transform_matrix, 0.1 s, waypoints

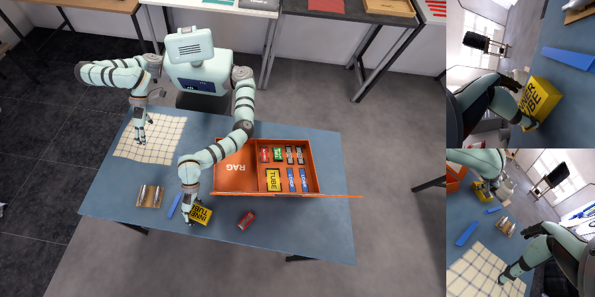R 557 -101 190, 0 0 -100, 100 0 0, 81, tips 13 -10 103, 18 89 104, 3 90 105. L 792 136 45, 10 40 -91, -97 24 0, 71, tips 13 1 105, 18 -83 106, 3 -82 106. Base. Camera 961 256 879, -49 -7 -87, -17 99 2
right matrix: 0.000 1.000 -0.002 0.557 1.000 0.000 0.000 -0.101 0.000 -0.002 -1.000 0.190; gripper: 0.081; thumb: 0.013 -0.010 0.103; index: 0.018 0.089 0.104; middle: 0.003 0.090 0.105
left matrix: -0.222 -0.970 0.101 0.792 -0.886 0.244 0.395 0.136 -0.408 -0.002 -0.913 0.045; gripper: 0.071; thumb: 0.013 0.001 0.105; index: 0.018 -0.083 0.106; middle: 0.003 -0.082 0.106
base: 0.000 0.000 0.000

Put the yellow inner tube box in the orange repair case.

right matrix: 0.000 1.000 -0.001 0.557 1.000 0.000 -0.001 -0.101 -0.001 -0.001 -1.000 0.190
left matrix: -0.217 -0.971 0.098 0.790 -0.887 0.238 0.395 0.136 -0.407 -0.002 -0.913 0.031; gripper: 0.067; thumb: 0.013 -0.004 0.106; index: 0.018 -0.079 0.107; middle: 0.003 -0.080 0.106
base: 0.000 -0.001 -0.001
